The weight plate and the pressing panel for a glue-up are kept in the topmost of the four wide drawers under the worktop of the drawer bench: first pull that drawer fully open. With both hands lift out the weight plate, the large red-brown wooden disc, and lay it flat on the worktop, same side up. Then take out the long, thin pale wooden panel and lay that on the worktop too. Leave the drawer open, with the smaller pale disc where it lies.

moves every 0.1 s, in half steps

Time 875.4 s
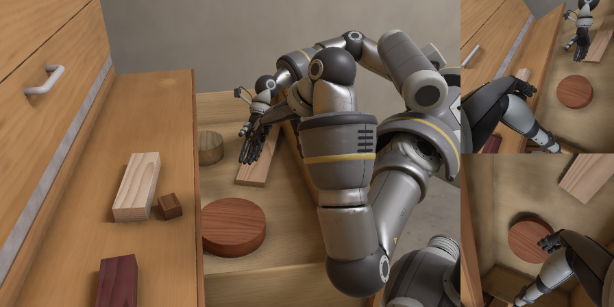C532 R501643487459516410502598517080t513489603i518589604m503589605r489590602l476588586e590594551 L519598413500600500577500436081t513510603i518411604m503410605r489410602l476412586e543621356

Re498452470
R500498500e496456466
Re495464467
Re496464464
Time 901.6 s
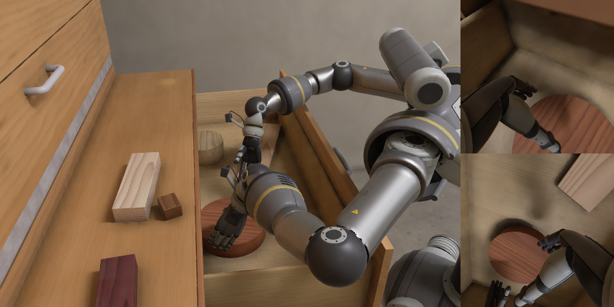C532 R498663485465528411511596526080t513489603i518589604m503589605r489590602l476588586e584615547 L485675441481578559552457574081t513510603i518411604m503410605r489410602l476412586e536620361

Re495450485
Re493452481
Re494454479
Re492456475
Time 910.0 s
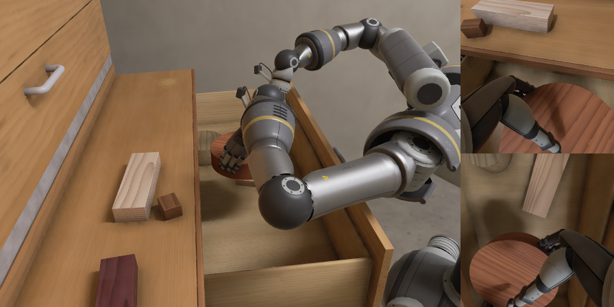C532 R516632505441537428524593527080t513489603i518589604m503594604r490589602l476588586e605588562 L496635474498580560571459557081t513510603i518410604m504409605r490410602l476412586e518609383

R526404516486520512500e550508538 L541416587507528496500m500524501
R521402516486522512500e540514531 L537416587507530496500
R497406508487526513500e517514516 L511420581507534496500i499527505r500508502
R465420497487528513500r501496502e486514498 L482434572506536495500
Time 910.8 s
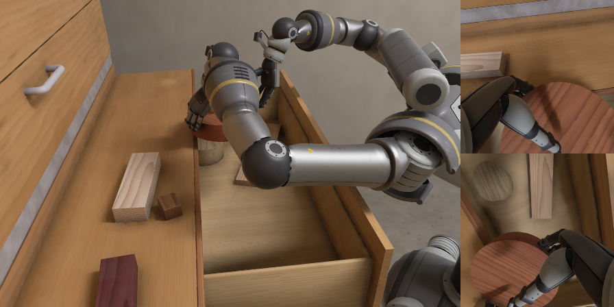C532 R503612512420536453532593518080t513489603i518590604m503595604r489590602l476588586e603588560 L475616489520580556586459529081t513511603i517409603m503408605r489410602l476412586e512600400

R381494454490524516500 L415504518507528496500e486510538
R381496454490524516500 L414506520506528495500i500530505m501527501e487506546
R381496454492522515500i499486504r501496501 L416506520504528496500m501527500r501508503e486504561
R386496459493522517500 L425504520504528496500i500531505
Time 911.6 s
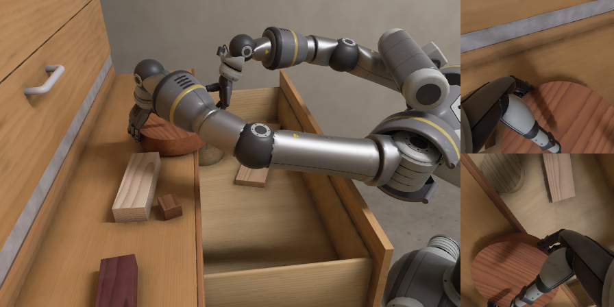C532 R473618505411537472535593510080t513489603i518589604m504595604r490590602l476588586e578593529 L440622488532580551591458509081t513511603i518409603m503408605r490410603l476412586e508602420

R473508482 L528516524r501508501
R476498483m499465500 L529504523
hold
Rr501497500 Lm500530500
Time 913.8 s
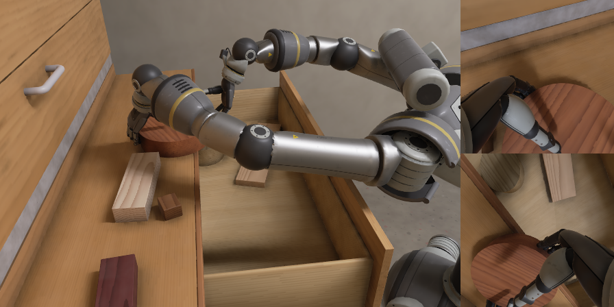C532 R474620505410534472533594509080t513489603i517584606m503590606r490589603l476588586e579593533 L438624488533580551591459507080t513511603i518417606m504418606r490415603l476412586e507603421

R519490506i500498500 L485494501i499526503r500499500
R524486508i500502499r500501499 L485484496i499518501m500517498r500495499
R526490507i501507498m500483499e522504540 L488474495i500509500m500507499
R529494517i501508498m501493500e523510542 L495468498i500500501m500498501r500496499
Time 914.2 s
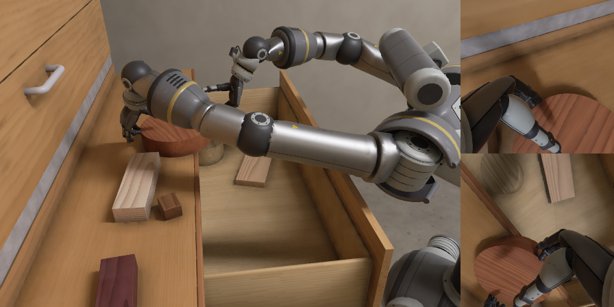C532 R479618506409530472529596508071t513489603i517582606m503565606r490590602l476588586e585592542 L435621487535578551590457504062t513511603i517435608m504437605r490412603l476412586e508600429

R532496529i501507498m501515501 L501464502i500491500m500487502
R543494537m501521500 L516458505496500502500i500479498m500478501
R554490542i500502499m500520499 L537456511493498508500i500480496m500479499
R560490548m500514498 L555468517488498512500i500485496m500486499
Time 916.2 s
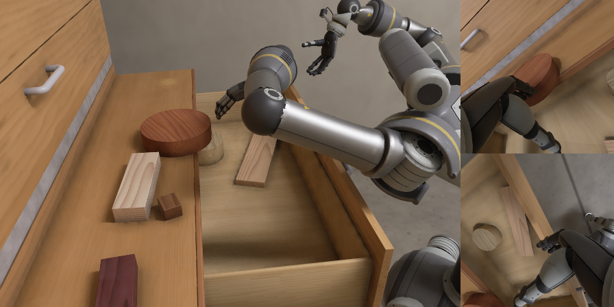C532 R561607568413529460527596511080t513489603i518585605m503590605r490590602l476588586e663602581 L497624504484598506597515516081t513510603i517414605m504410605r490410602l476412586e512586427

R580488558500494500500
R578488553500494500500
R565490546500496500500 L500500500
R551494539500496500500
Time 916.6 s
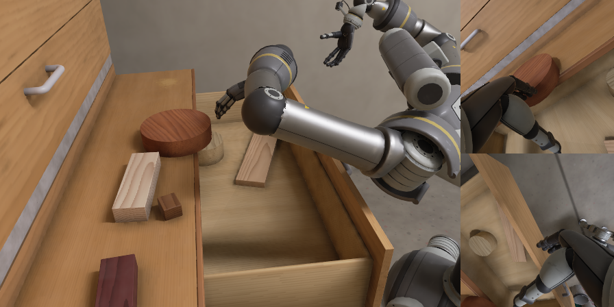C532 R578604579414529457526596511080t513489603i518585605m503590605r490590602l476588586e675607579 L497624504484598506597515516081t513510603i517414605m504410605r490410602l476412586e512586427

R531496522
hold
R500500500
hold
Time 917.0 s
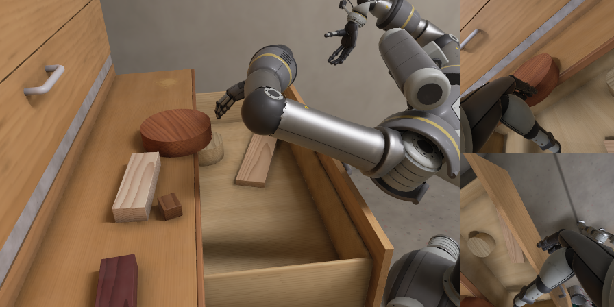C532 R580604581415529457526596512080t513489603i518585605m503590605r490590602l476588586e677608579 L497624504484598506597515516081t513510603i517414605m504410605r490410602l476412586e512586427

L500502500
R500498500 L498514496500502500500
L491530491
L481532489500502500500
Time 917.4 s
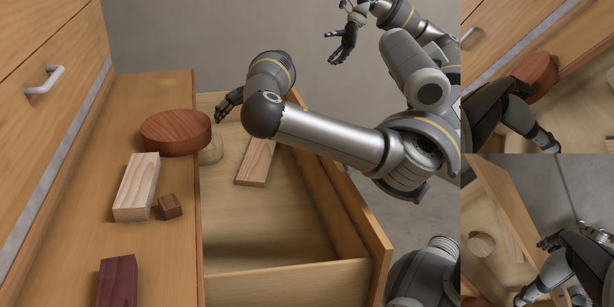C532 R580604581415529457526596512080t513489603i518585605m503590605r490590602l476588586e677608579 L496628503484598506598515515081t513510603i517414605m504410605r490410602l476412586e512588426

L473524491500502500500
L462514492
L452506493
L437504491
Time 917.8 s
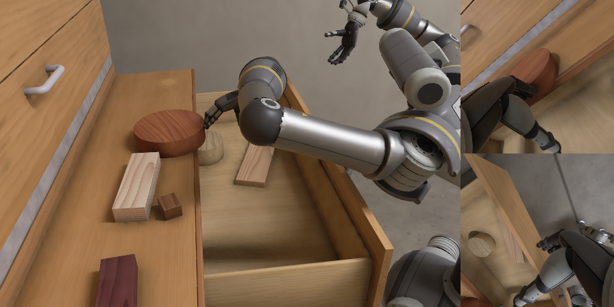C532 R580604581415529457526596512080t513489603i518585605m503590605r490590602l476588586e677608579 L487630502483598506598516515081t513510603i517414605m504413606r490410602l476412586e511590423

L430502490m500497499
L428500489m500496499
L428500489
L428500489m499494499
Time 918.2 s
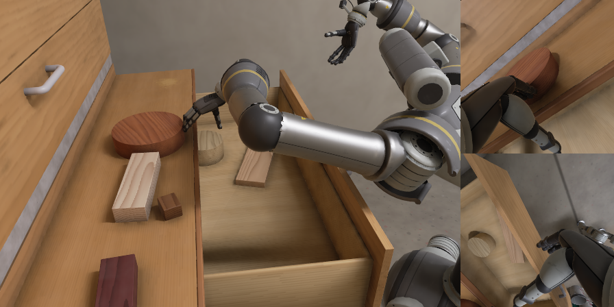C532 R580604581415529457526596512080t513489603i518585605m503590605r490590602l476588586e677608579 L471630499484598506598515515081t513511603i517413605m504414606r490410602l476412586e510592421

L428500489m499493498e495516498
L436500492m499492498
L447500493m500492498
L460500495m500492498
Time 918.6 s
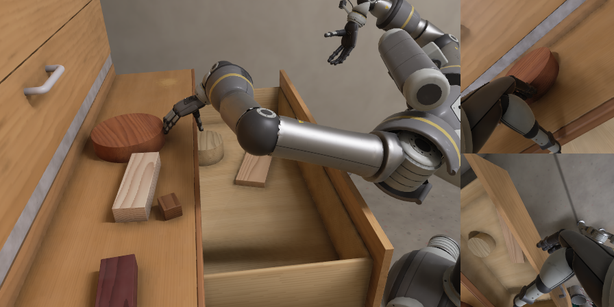C532 R580604581415529457526596512080t513489603i518585605m503590605r490590602l476588586e677608579 L459631498484598506598515515081t513511603i517413605m503412605r490410602l476412586e509594421

L467500496m501492498
L477500498m501492498
hold
hold
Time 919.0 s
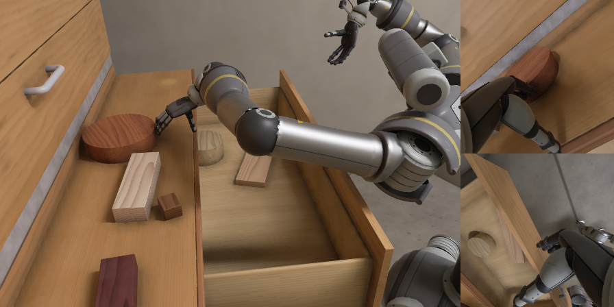C532 R580604581415529457526596512080t513489603i518585605m503590605r490590602l476588586e677608579 L455631497484598506598515515081t513511603i517413605m503408605r490410602l476412586e509595421

Lm500496499
hold
L514498502m500498500
L534496505m500499500
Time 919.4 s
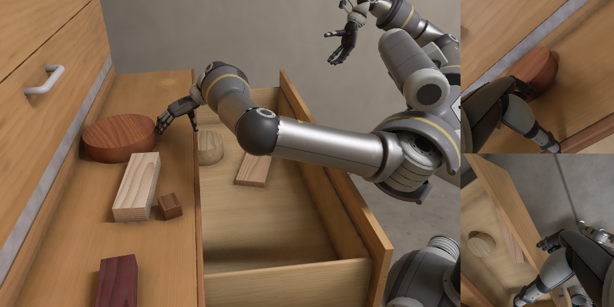C532 R580604581415529457526596512080t513489603i518585605m503590605r490590602l476588586e677608579 L457630497484598506598515515081t513511603i517413605m503405604r490410602l476412586e509595421

L556498510502506499500m500503501
L574504514505510497500m500505501
L589512518507514496500
L600516522509518496500
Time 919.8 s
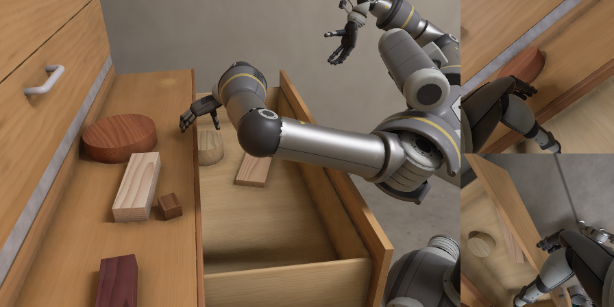C532 R580604581415529457526596512080t513489603i518585605m503590605r490590602l476588586e677608579 L474632501486598512599514507081t513510603i517413605m503410605r490410602l476412586e510594418

L601522523511520495500e497514486
L596534526511520495500
L580554531508518494500
L567574536508518494500
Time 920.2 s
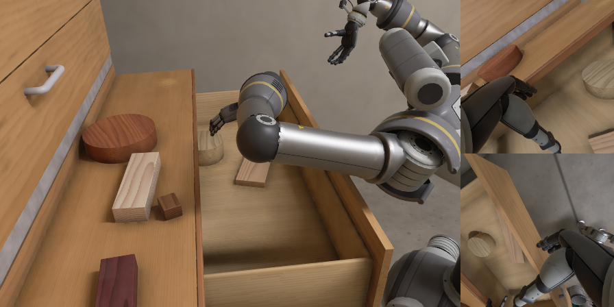C532 R580604581415529457526596512080t513489603i518585605m503590605r490590602l476588586e677608579 L494641508492597521599510493081t513510603i517413605m503410605r490410602l476412586e509596418

L551588535509516496500
L537594533507514496500
L532596533507512496500e490550534
L530598534507512496500e491554531
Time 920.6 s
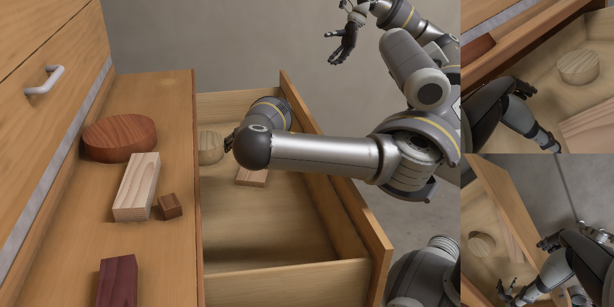C532 R580604581415529457526596512080t513489603i518585605m503590605r490590602l476588586e677608579 L503662516497596527598508483081t513510603i517413605m503410605r490410602l476412586e507605423

L528594533505512497500e494550532
L526584530505512497500
L523570524505510497500
L516556519505506497500
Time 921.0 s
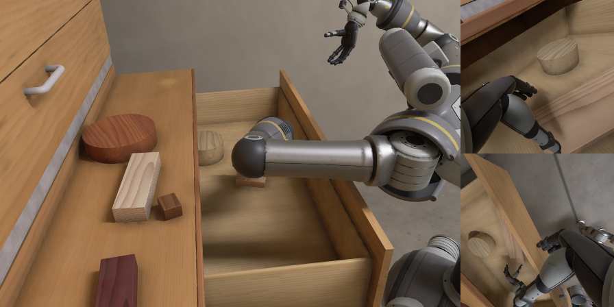C532 R580604581415529457526596512080t513489603i518585605m503590605r490590602l476588586e677608579 L508678521501595530597507476081t513510603i517413605m503410605r490410602l476412586e506615430

L510532511
L504510504500502500500
L501500502
hold
hold
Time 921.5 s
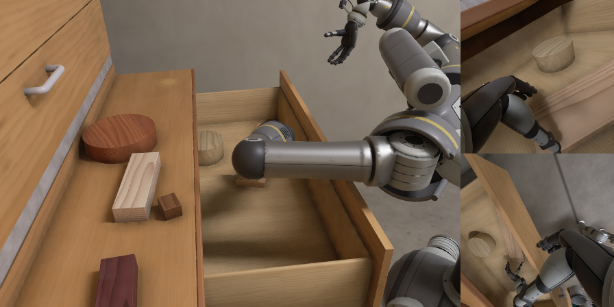C532 R580604581415529457526596512080t513489603i518585605m503590605r490590602l476588586e677608579 L509682523502595531596507474081t513510603i517413605m503410605r490410602l476412586e506617432

Lt500502499i500496498
Lt500508496i500489495m500494497r500497499l500499499
Lt499514492i500482490m500490494r500492496l499494496
Lt498517489i500480487m500483489r500484490l499491493
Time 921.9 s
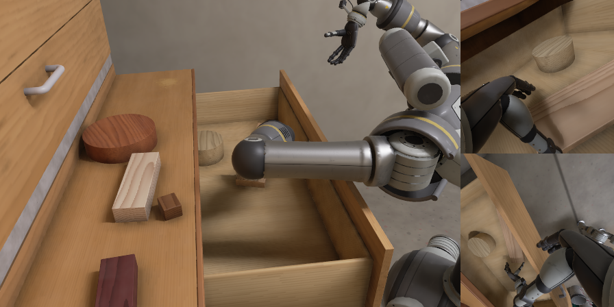C532 R580604581415529457526596512080t513489603i518585605m503590605r490590602l476588586e677608579 L509682523502595531596507474081t512520599i517402600m503403601r489405600l476410584e506617432

Lt499514489i500486490m500488491r500483488l498485486
Lt501508492i501491491m500491493
Li500498497m500494495r500494494l499492492
Li501497496r500497497
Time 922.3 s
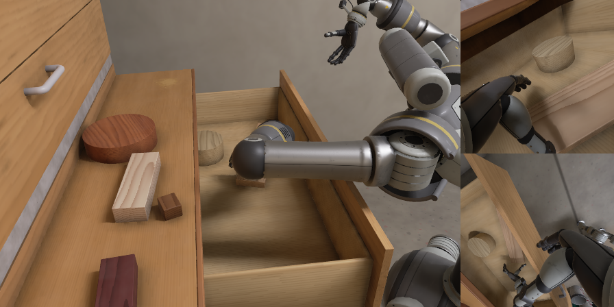C532 R580604581415529457526596512080t513489603i518585605m503590605r490590602l476588586e677608579 L509682523502595531596507474081t512531589i517392593m503392593r489391589l475399575e506617432

Lt500499501i500503502m500501501r500502501l500500501
L500514500t500496504i500504502m500505504r500504504
L497532499t500495505i500505503
L497542499m500502501r500504503
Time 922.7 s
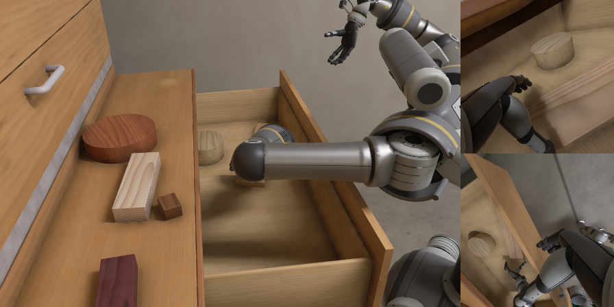C532 R580604581415529457526596512080t513489603i518585605m503590605r490590602l476588586e677608579 L509687523502595531596507474081t513527593i518396595m503395595r489394592l475399575e506619433

L498544501t500497502i500503502
L500540500t500502498i500499500m500501501r500501501
L502534499t500500501i500499500
L500526500t500495503i500503501m500502501
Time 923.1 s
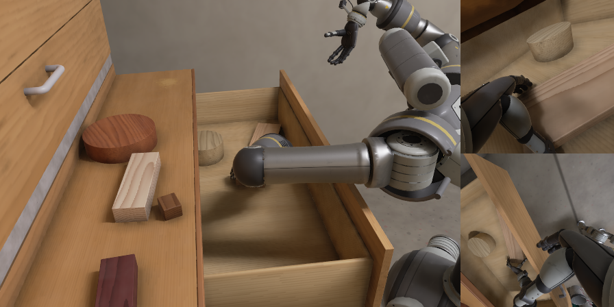C532 R580604581415529457526596512080t513489603i518585605m503590605r490590602l476588586e677608579 L509694523502595531596507474081t513527593i518396595m503395596r490395593l475399575e506624434

L500522500t500501499i500500499m500501500
L500516500t500498501i500503502m500501501r500502501l501501501
L497516499t499496503i500502502m500501501r500506504l501504504
R498502501 L497514499t499494504r500507504l501505505
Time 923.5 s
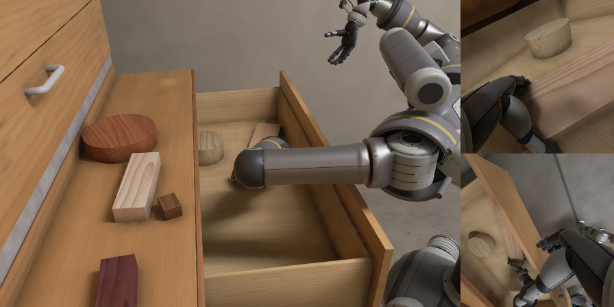C532 R580604581415529457526596512080t513489603i518585605m503590605r490590602l476588586e677608579 L510697523502595531596506474081t514527594i518398597m503397597r490398595l476401577e507625435

hold
Lm500501500r500501500
Lt497497502
L497510499t497498501i500503501
L497502499
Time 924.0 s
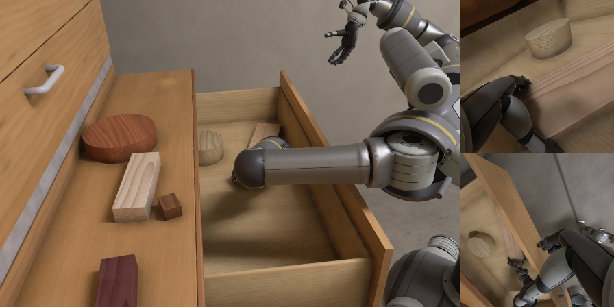C532 R580604581415529457526596512080t513489603i518585605m503590605r490590602l476588586e677608579 L510697523502595531596506474081t515524596i518399597m503398597r490399595l476404580e507625435

L497494499i500504502
L497490499
L497488499t498499501i500504503m500502502l500501501
L498492501t499497502l500503502
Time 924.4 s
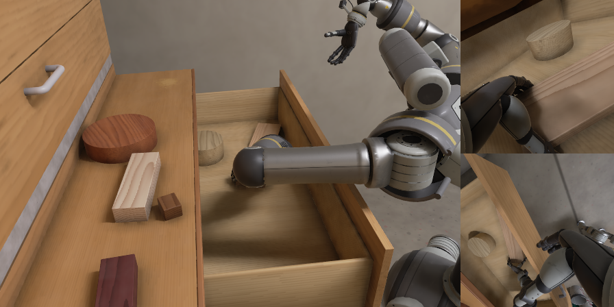C532 R580604581415529457526596512080t513489603i518585605m503590605r490590602l476588586e677608579 L509695523502595531597506475081t512523596i518402599m503399598r490399595l476405581e506624434

Lt500495503i500503501m500503502
Lt501492504i500504502m500504502l500503502
Lt501492503i500505502m500504502
Lt500493503
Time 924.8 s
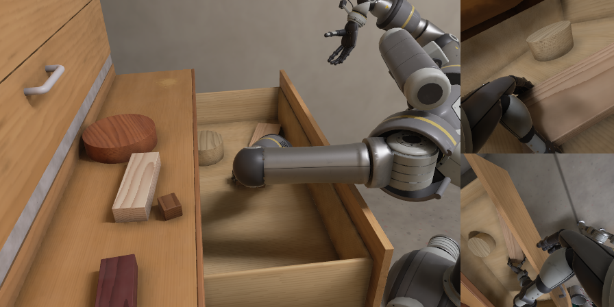C532 R580604581415529457526596512080t513489603i518585605m503590605r490590602l476588586e677608579 L509695523502595531596507475081t513518599i518404600m503402600r490399595l476408583e506624434

Lt500494502i500507503m500502501l500502502
Lt500494502i500508503m500502501l500503502
Lt500493503i500509504m500503502
Lt500492503i500510504
Lt500490503i500511504m500504501l501501501
Lt501487504i500513505m500504502l501501501
L503500501t501486504i500514505m500505502r500501501l501502501
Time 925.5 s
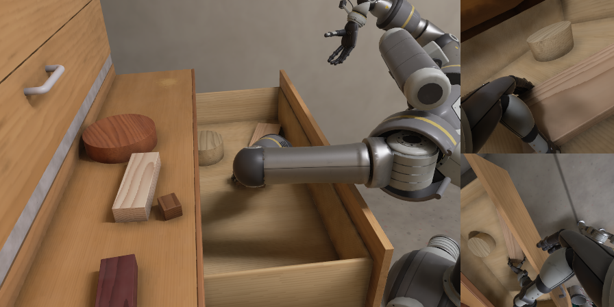C532 R580604581415529457526596512080t513489603i518585605m503590605r490590602l476588586e677608579 L509695523502595531597507475081t512515600i518405601m503406602r490399595l476411585e506624434

L500498500t501486504i499515505
L498498487t501485504i499516505m500506501
L493498472t500483504i499517505r500502501l501500500
L487498455
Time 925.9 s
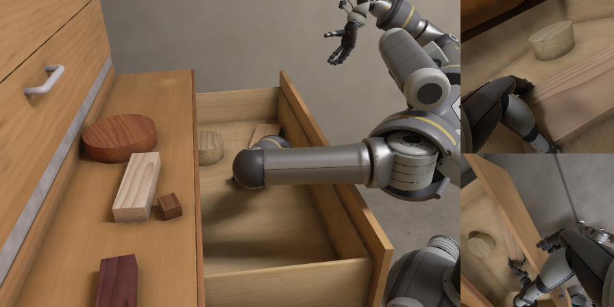C532 R580604581415529457526596512080t513489603i518585605m503590605r490590602l476588586e677608579 L509695520501595531596507474081t513515600i518405601m504406603r490401596l477412586e506624431

L485498443t499481504i499517505r500502501l500500501e498500438
L482498433t499480504i499518505m500506501r500502501
L480498428
L480498423t499478504i498520505m500508501r500502501
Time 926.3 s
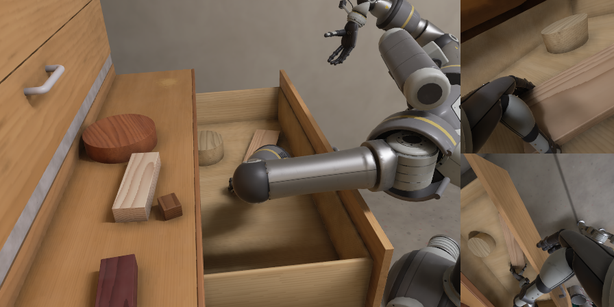C532 R580604581415529457526596512080t513489603i518585605m503590605r490590602l476588586e677608579 L505695506501595531596507474081t513514601i519405601m504406603r490403598l477414587e506623417

L479498421
L479498421t500476504i498522505r500502501
L479498421
L480498423
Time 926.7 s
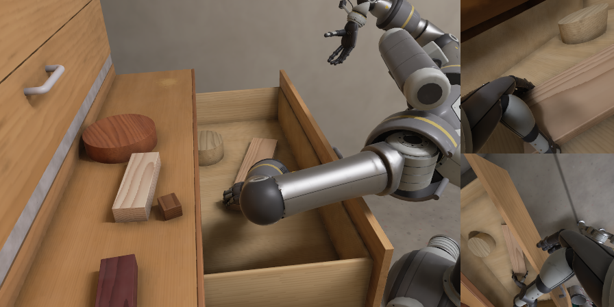C532 R580604581415529457526596512080t513489603i518585605m503590605r490590602l476588586e677608579 L500695489502595531596507474081t512514601i518405601m504406603r490404598l477414587e510622398

L480498423m499509501r500502501l500499500
L480498423
L480498423
L480496423
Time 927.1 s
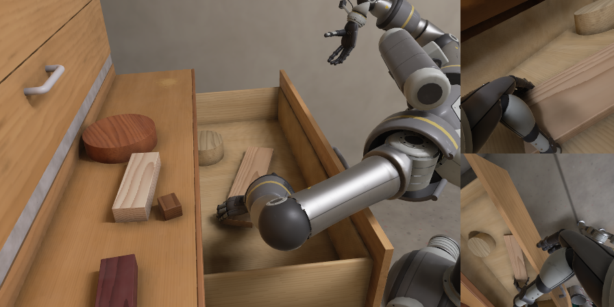C532 R580604581415529457526596512080t513489603i518585605m503590605r490590602l476588586e677608579 L496695472502595531596507474081t513513601i518404601m503406603r490404599l476413586e519621380

L480496423
L482498433t498478503i499524506m500511502r500504501
L485498443
L491496464
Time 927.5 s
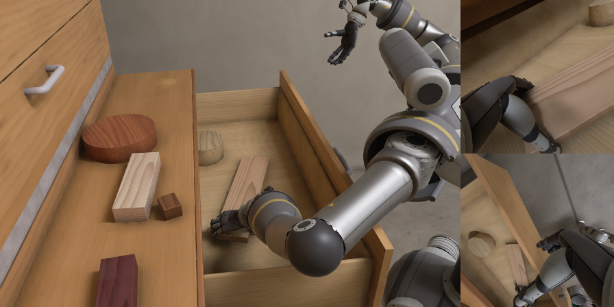C532 R580604581415529457526596512080t513489603i518585605m503590605r490590602l476588586e677608579 L492694457502595531596507474081t513513602i518404601m503405603r489405598l476413586e530622367

hold
L500496500t497479503r501503501
hold
L500496500
Lt496480503l501501501
L500498500
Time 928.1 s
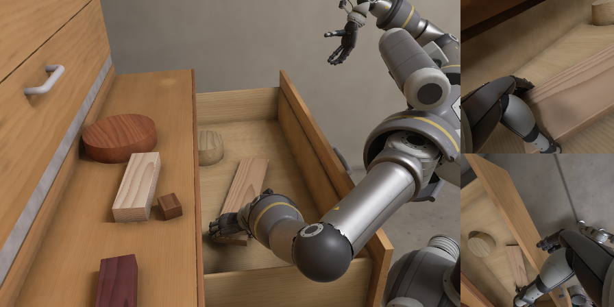C532 R580604581415529457526596512080t513489603i518585605m503590605r490590602l476588586e677608579 L491694456502595531596506475081t513513602i518404601m503405603r490405598l476413586e531622365

L500502500
L500506500t497488502i499515504m500507501r501502501
Lt500498501i500502501m500501500r500501500l500499499
Lt501500500i500499500m500499500r500499500
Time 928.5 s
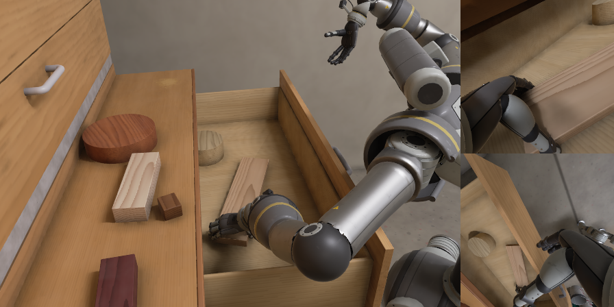C532 R580604581415529457526596512080t513489603i518585605m503590605r490590602l476588586e677608579 L491695456502595531597507475081t513514601i518403600m503405602r490404598l476415587e531622366

Lt500501500i500499500m500499500r500499499l501500500
Lt500500499i500500499m500499499r500499499l500497498
Li500500499r500498499
Lt498502498i500497497m500496496r500495497l500494496
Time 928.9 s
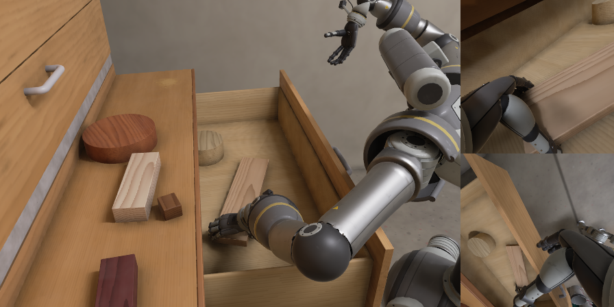C532 R580604581415529457526596512080t513489603i518585605m503590605r490590602l476588586e677608579 L491695456502595531596506475081t513515600i518401599m503403601r489402597l476414587e531622366

Lt501508495i500493495m500493495r500492495l499486489
Lt500510494i500494495m500492495r500492494l499485488
Lt500507496i500497498m500496497r500494496l500488490
Lt499503498r500498499
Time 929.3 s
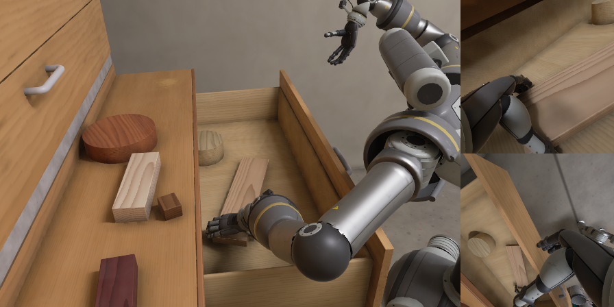C532 R580604581415529457526596512080t513489603i518585605m503590605r490590602l476588586e677608579 L491695456502595531596507474081t513525595i518395594m503396596r489394591l476401577e531622366

hold
L500494500r500502502l500499499
L502478504i500501500
L504466516498500501500
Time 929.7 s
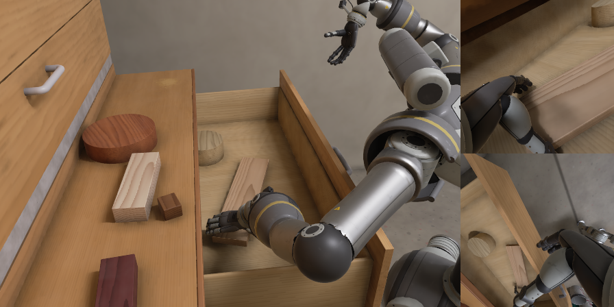C532 R580604581415529457526596512080t513489603i518585605m503590605r490590602l476588586e677608579 L492692457502595531596507475081t512525595i518396595m503396596r489395593l476399575e531622365

L510468538492500502500
L516476564483498502500
L519486587477498503500e420484600
L523494600473498504500
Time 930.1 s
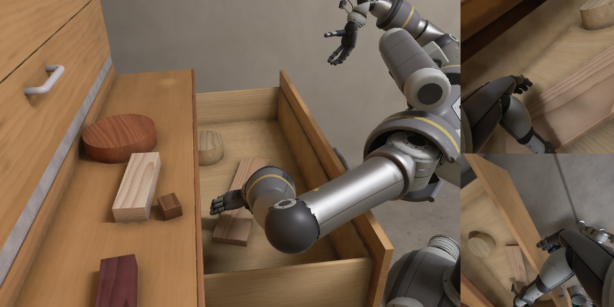C532 R580604581415529457526596512080t513489603i518585605m503590605r490590602l476588586e677608579 L495687472500598518597505475081t512525595i518397595m503396596r489395593l476399575e520619379

L527500603471498505500
L523498600474498506500
L521498592475498504500
L518498581477498503500e479492624
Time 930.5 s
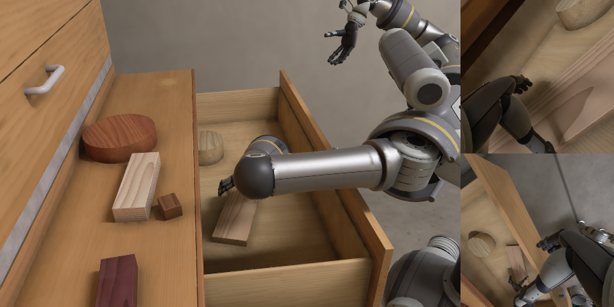C532 R580604581415529457526596512080t513489603i518585605m503590605r490590602l476588586e677608579 L500687492496600498597503476081t512525595i518397595m503396596r489395593l476399575e507615412

L515498566484500504500
L512500546489500501500
L505500520494500501500
hold
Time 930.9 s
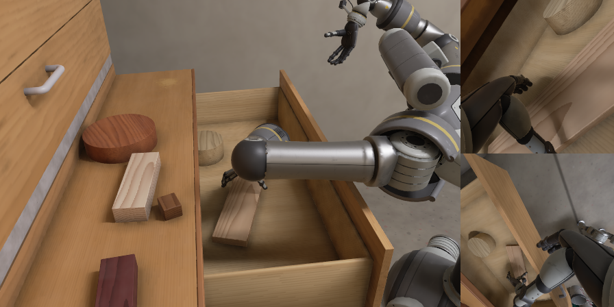C532 R580604581415529457526596512080t513489603i518585605m503590605r490590602l476588586e677608579 L502687500495599490597503476081t512525595i518397595m503396596r489395593l476399575e506615427

L500500500
hold
L500504500t500499501i500501501m500501501r500501501l500501501
L499514498t500496502m500501500
L500524500t500499500i500499500m501500500
